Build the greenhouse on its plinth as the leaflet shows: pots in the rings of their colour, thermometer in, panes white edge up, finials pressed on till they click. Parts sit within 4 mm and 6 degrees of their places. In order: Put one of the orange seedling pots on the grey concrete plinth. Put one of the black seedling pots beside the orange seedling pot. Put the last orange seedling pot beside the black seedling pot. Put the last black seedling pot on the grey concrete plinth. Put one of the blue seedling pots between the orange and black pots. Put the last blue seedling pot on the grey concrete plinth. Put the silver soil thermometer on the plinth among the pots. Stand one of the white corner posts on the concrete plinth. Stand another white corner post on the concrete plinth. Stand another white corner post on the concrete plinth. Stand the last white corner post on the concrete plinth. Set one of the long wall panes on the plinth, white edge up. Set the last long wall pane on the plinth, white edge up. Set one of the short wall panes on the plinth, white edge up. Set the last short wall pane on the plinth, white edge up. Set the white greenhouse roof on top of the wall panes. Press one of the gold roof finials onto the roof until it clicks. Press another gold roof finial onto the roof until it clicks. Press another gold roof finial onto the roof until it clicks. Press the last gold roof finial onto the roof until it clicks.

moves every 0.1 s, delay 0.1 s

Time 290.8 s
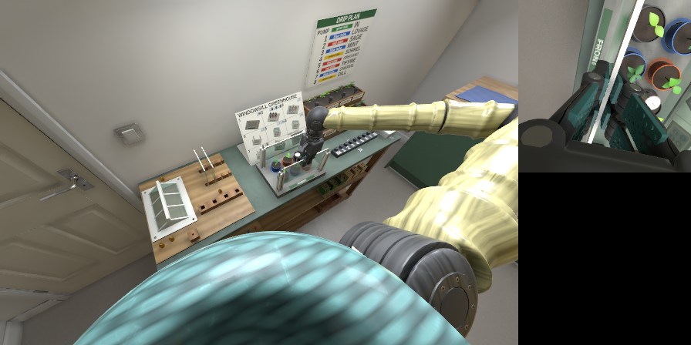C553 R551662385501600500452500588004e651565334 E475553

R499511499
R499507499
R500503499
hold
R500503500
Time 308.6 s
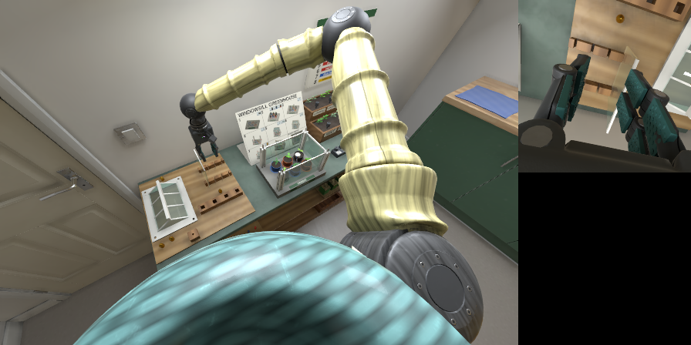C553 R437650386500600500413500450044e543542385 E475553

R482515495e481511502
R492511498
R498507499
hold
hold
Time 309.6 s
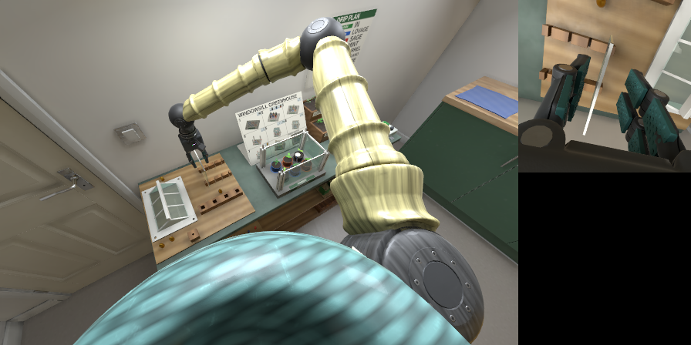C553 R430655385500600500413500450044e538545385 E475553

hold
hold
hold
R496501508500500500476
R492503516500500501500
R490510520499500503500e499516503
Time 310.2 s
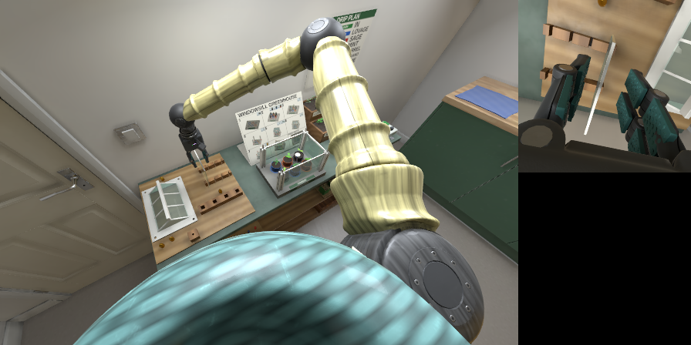C553 R429656387500600500413500450030e537546386 E475553

R491518518498500504500
R494528510498500503500
R496531502e493520503
R498526498
R498517498
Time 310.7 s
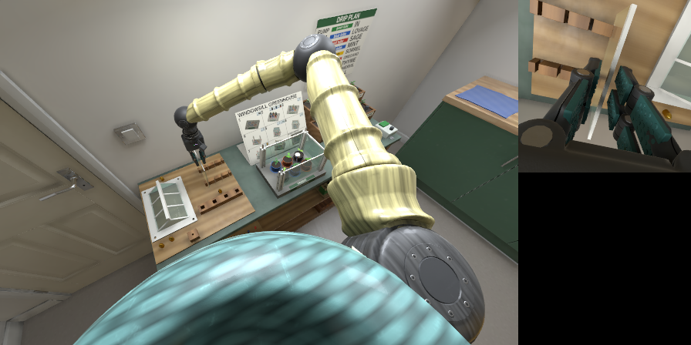C553 R425668393496600497413495450020e535557387 E475553

R500508499
hold
hold
R499500499500499500480
hold
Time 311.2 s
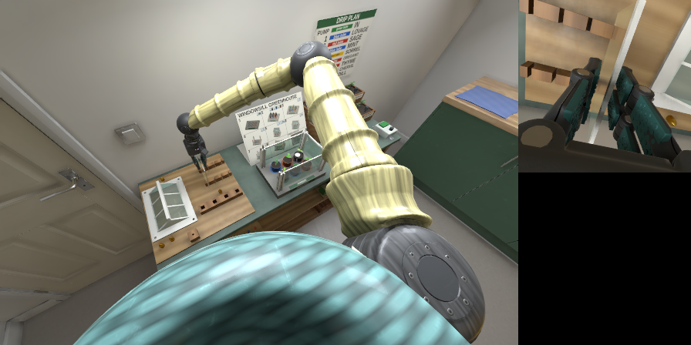C553 R425672393495600497413495450020e534558387 E475553

R500500500
hold
R500498500
R500491500
R501481500e506490499
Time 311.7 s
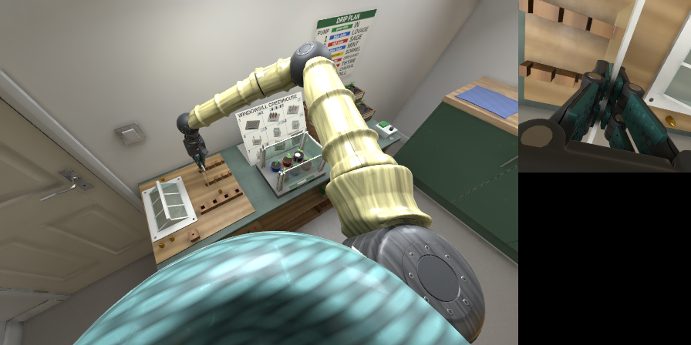C553 R425671393495600497414494450003e534557387 E475553

R506468500e513482498
R512459499e520476497
R524458499e530476497
R535462498500501499500e540477496
R542467498e545478494
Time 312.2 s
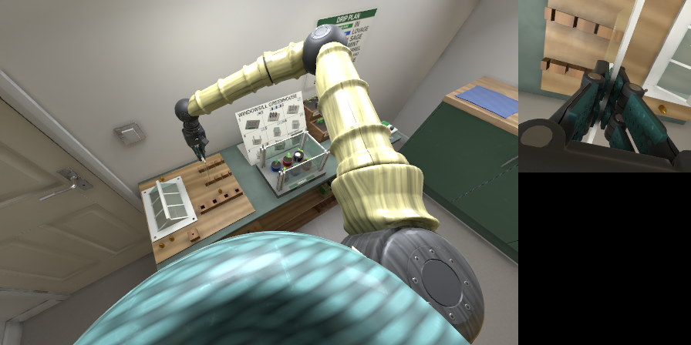C553 R433653393495600498414495450003e548546386 E475553

R546470498e548481492
R548473497500500499500e549485491
R549475497500501498500e549486489
R550476497500501498500e549488487
R550477497500501498500e551491485
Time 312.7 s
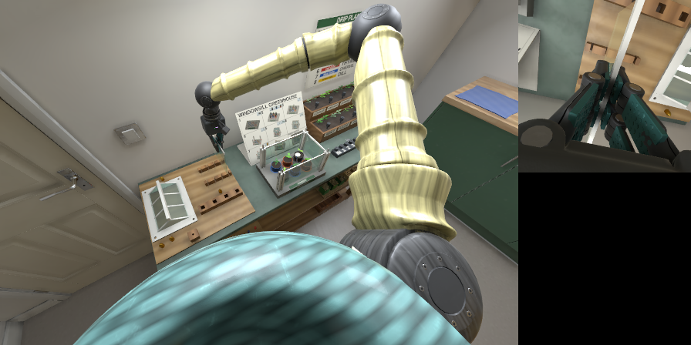C553 R458638391496600499413496451003e575537380 E475553

R551479497e550493483
R551480497500500498500e550495481
R551481497500501498500e550498479
R551481497500501498500e550501477
R552483497e550504475
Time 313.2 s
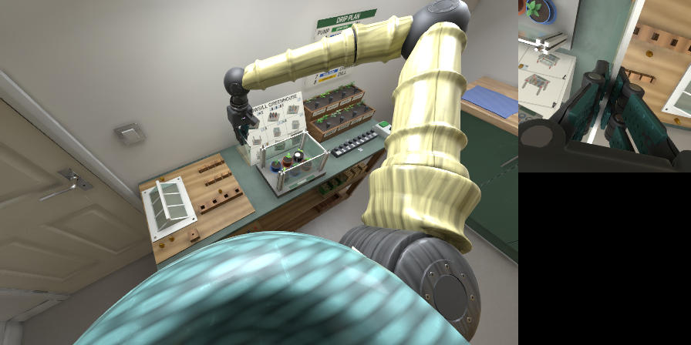C553 R485627390498600500412498452003e602535369 E475553

R551485497500500498500e549507474
R547490497e544511475
R540497497e537513478
R528507499500501499500
R517515499
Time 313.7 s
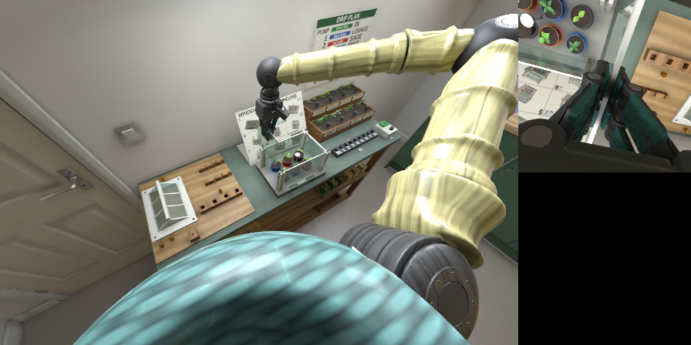C553 R509622388499600500412499452003e624541357 E475553

R507516499
R502513499500500499500
R500507499
hold
hold
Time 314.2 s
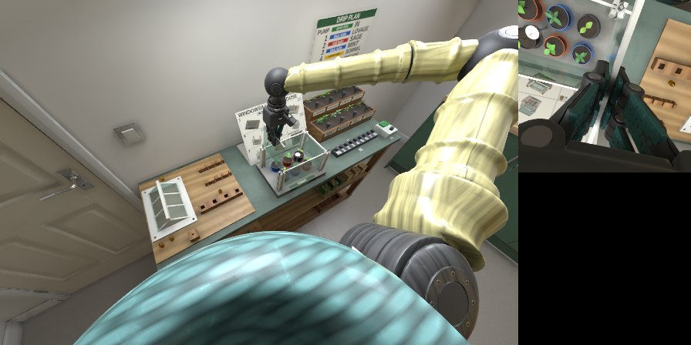C553 R513628388500600500412500453003e625543357 E475553

R498499500
R498500500
R499503499
R501506498501500500500
R501508498
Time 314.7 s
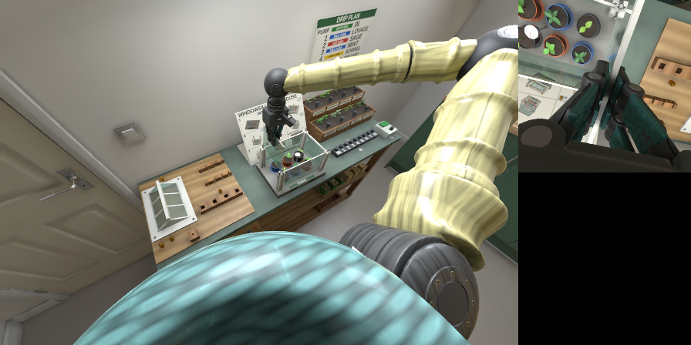C553 R512629388500600500412500453003e625543357 E475553

R500507499
R499506500
R499505500
R500503499
hold
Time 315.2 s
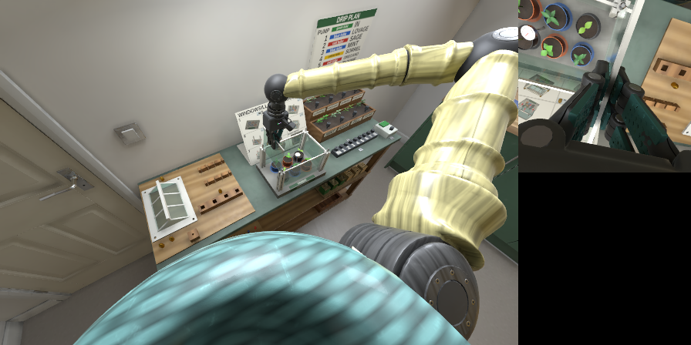C553 R513633388500600501412501453003e624544358 E475553

hold
hold
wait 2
R499499499
R498499499
hold
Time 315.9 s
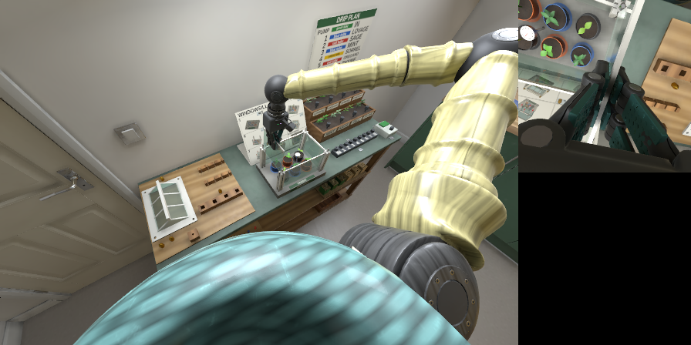C553 R512633388500600501412501453003e624544358 E475553

hold
hold
R500508499e499506502
R500517499e497508504
R500528500e495510506
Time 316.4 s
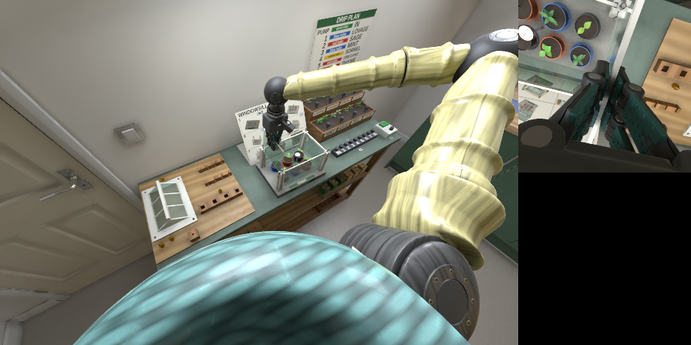C553 R512637388500600501412501453003e624545359 E475553

R500534500e494511507
R499539499e491512509
R500539499e491513509
R501537500e492513508
R501532500e492511507
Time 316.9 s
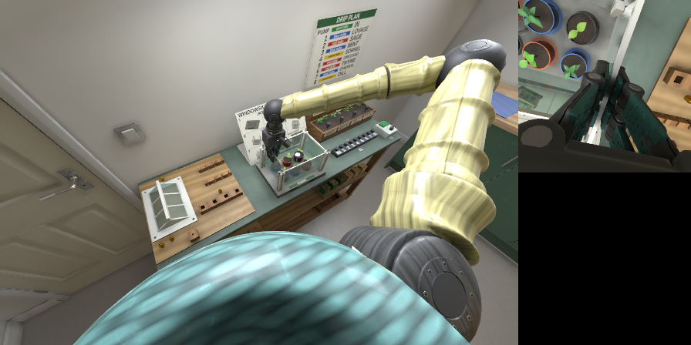C553 R512657388501600501412501453003e620552363 E475553

R499524499e493508506
R499516499e495506504
R499510499e496504503
R500508499e497503502
R500504500e499502501
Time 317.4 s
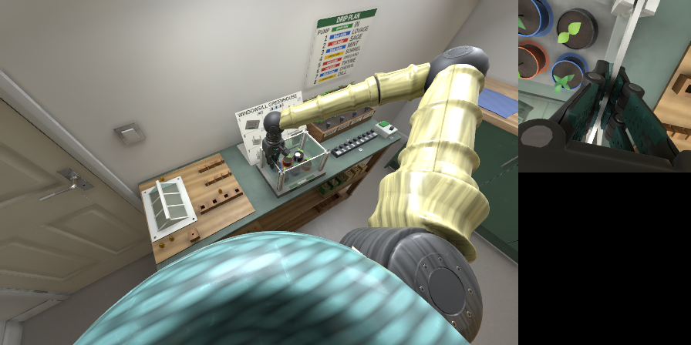C553 R512666388500600501412501453004e617554366 E475553

hold
hold
hold
R500503499501500500514
hold
hold
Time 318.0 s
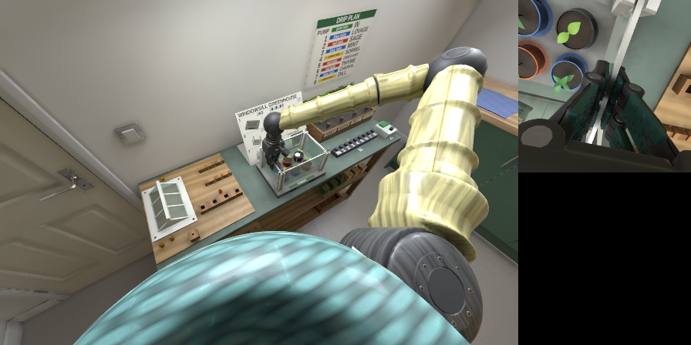C553 R512667388500600501412501453011e617555366 E475553

hold
R500494500500500500500
R499485500
R498477500
R498471499
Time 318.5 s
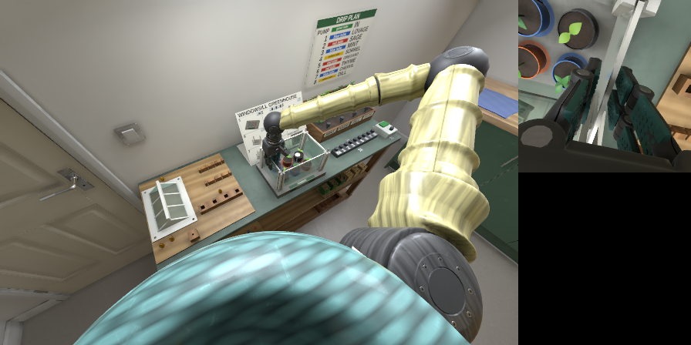C553 R512663388500600501412501453020e618553365 E475553

R490471496e500489498
R476477492e484490508
R463485488e469488517
R453491486e458487522
R449496484e453488523
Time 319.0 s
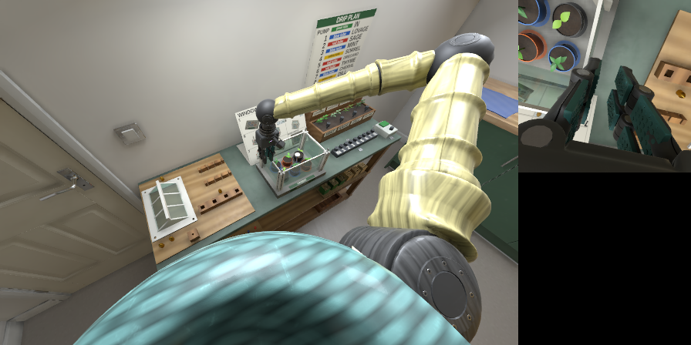C553 R501651384500600501412501453020e607546370 E475553

R449498484e449491522
R448500484500500500520e448493521
R448502484499499501500e447497519
R447503484e446498516
R447504483e446500514
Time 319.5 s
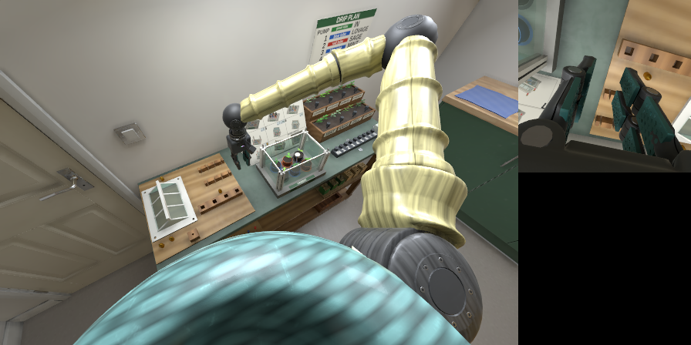C553 R473651376501600501412501452040e578543381 E475553

R448504483e445500511
R449505484e446501509
R449506484e447504507
R449505484e446506504
R449506484e447507502
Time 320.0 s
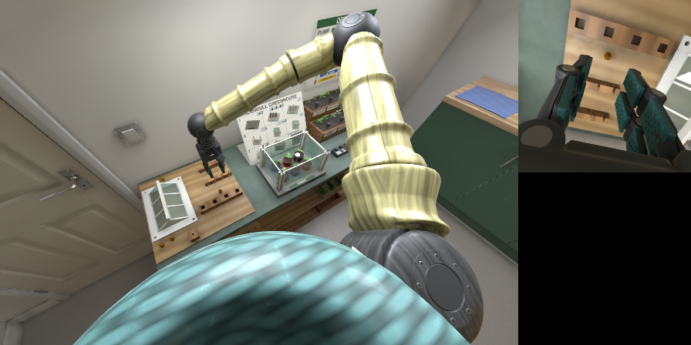C553 R446654367501600500412501452040e548544385 E475553

R449506484e448508500
R449508483500499501500e448509498
R449509484e449510496
R449509484e450512494
R450510484e451513492
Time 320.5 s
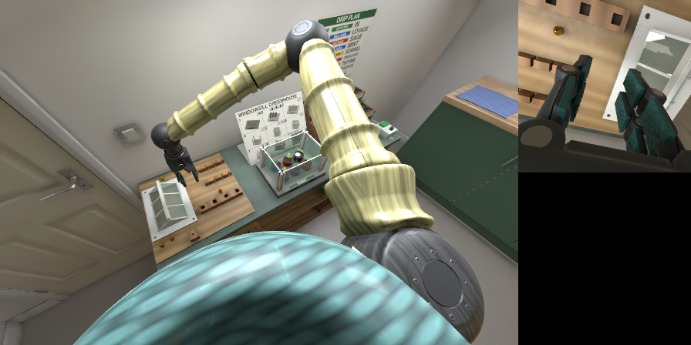C553 R418658359501600500413501451040e520549384 E475553

R451512485e452513490
R452514485e454516489
R457517487e459518489
R466519490e467517490
R478517494e478515493
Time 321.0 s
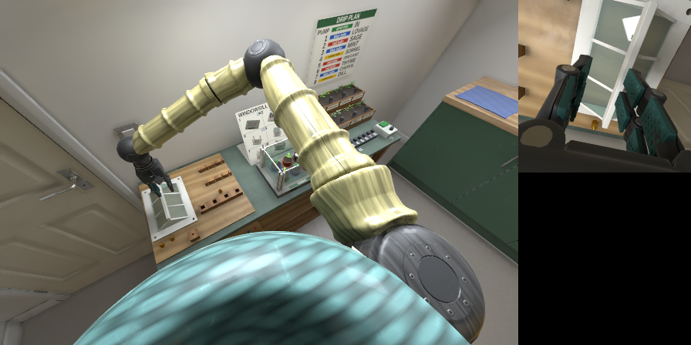C553 R393666351501600500413501451040e496557378 E475553

R490515497
R498510500
hold
hold
R500500500
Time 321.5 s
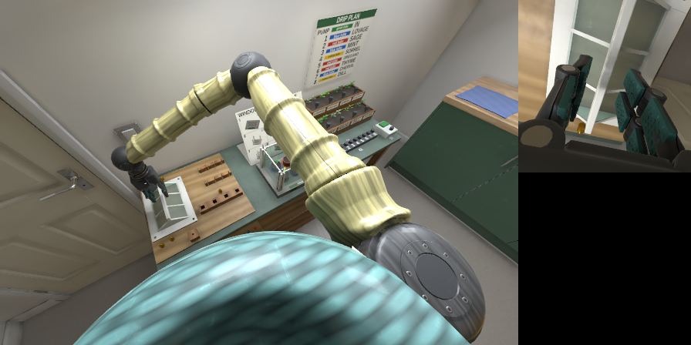C553 R389671349500600500413500451040e493560377 E475553

hold
hold
R501500500
R501500501
hold
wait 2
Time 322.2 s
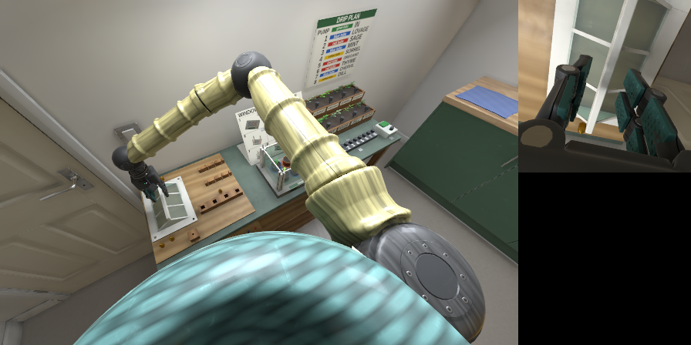C553 R389671350500600500413500451040e493560377 E475553

R499507500500500500488
R497515500
R497522500e495515499
R497524500e495517499
R498520499500499500500e496515499
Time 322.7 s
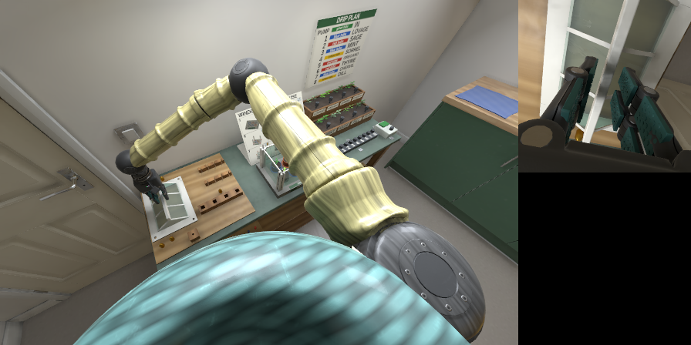C553 R388680350500600500413500451028e491566376 E475553

R499513498
R500506499
hold
hold
R500500500500500500472
R500500500
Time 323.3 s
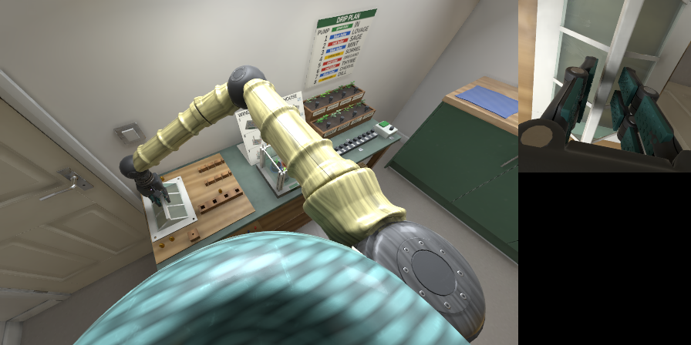C553 R388683350500600500413500450028e490569376 E475553

hold
hold
R500498500
R500490500
R501479500
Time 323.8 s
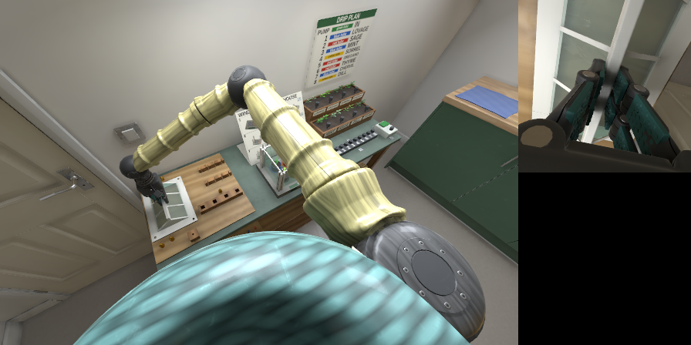C553 R388682350500600500413500450012e490568376 E475553

R503463501e510478503
R507451502500501500500e517472505
R513446505500502500500e523468506
R520447507500503500500
R528451510499505500500
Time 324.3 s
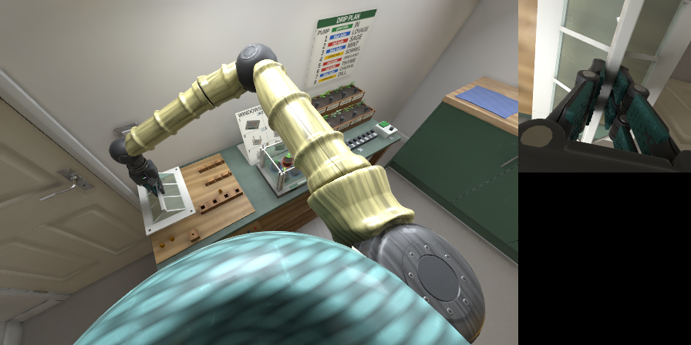C553 R393659352500600500412500453012e500552378 E475553

R534455512499507500500e542470508
R540462514500509500500e546475508
R544467516500511500500e548476506
R546471517500512499500e551478505
R548474517500513499500e552481503
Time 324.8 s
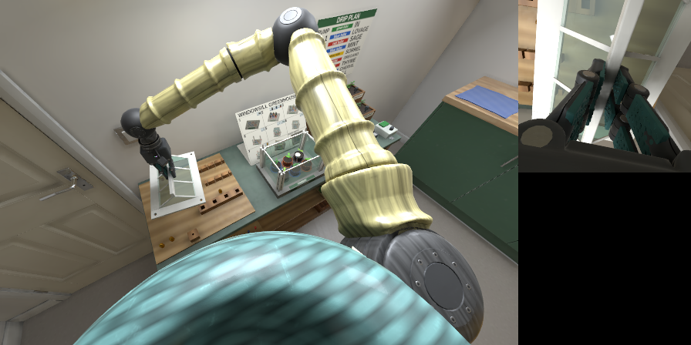C553 R415640359499600500405500469012e524538382 E475553

R550478517500515500500e554483501
R552482518500517500500e555485499
R553485518499518499500e556489498
R553486518499518499500e555490495
R553489518500518499500e555493493
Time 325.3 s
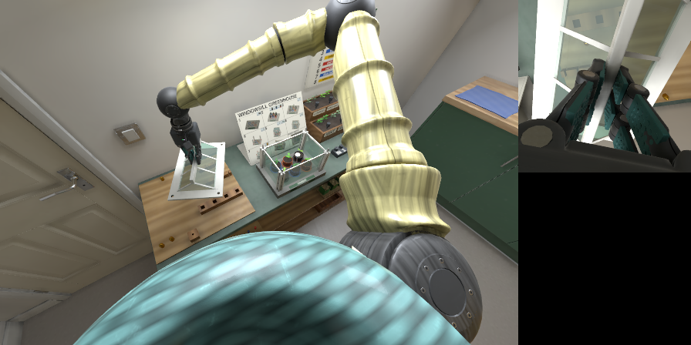C553 R442631369499600500400499500012e554531381 E475553

R553490518500519499500e555495491
R552492518500519499500e554497490
R552493519500519500500e554498487
R552494519500520500500e554500485
R552494518500520499500e553504484
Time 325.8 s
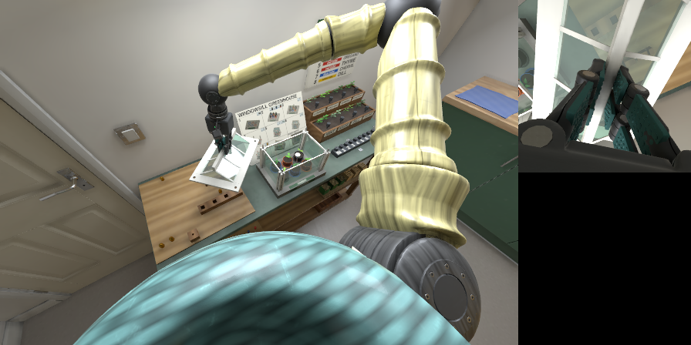C553 R470627379499600500406499535012e583530375 E475553

R552494518500519499500e551508483
R553495518500519499500e552508480
R554496518500519500500e551508477
R554497518500518499500e551511476
R553497518500517499500e547516476
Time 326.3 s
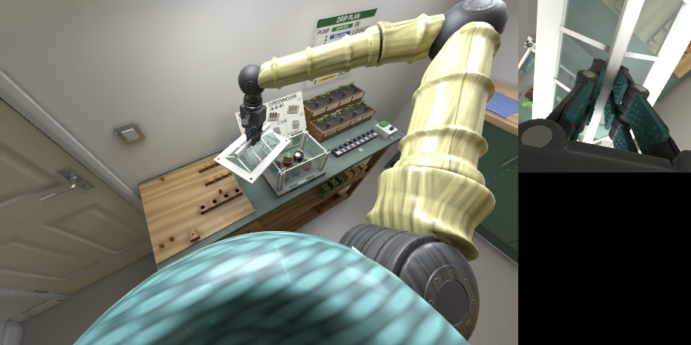C553 R498625388499600500424499565012e611535364 E475553

R553497519500517499500e545518475
R553499518500516499500
R554500518501515499500
R553502518501513500500
R551505517500511500500e536526473
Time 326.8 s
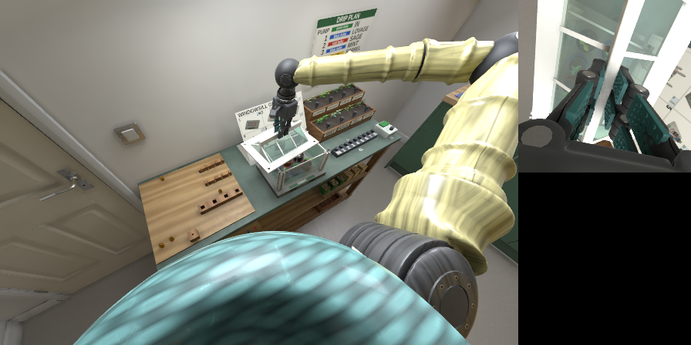C553 R526626398500600501445499583012e634545349 E475553

R542510515500508499500e526523480
R532514511500506499500e517518486
R518514506
R507511501
R500505499
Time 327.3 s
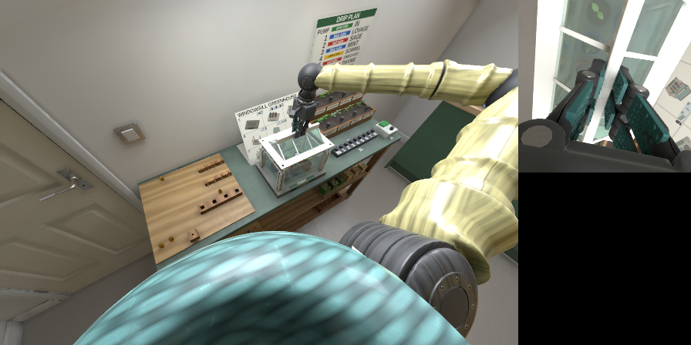C553 R541633403500600500452499588012e642554342 E475553

hold
hold
hold
R500499499
hold
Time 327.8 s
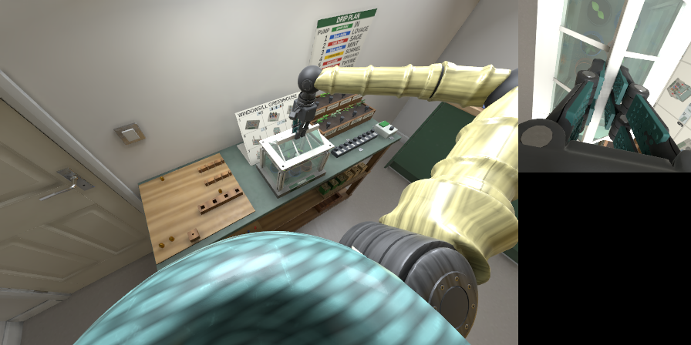C553 R541633403500600501452499588012e642554343 E475553

R498498499
R498498498
hold
hold
hold
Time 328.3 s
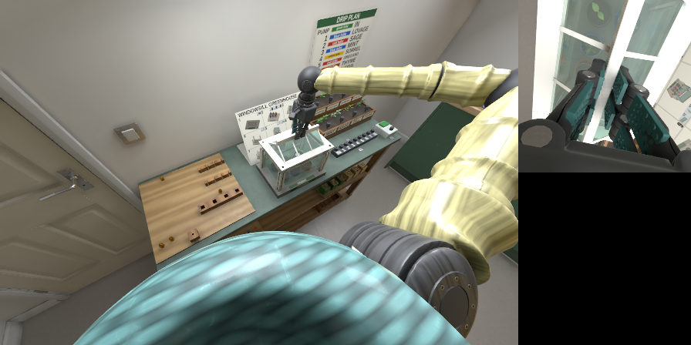C553 R541633403500600501452499588012e642554343 E475553

R499502500
R499506499
R500507499
R500505499
R499504499
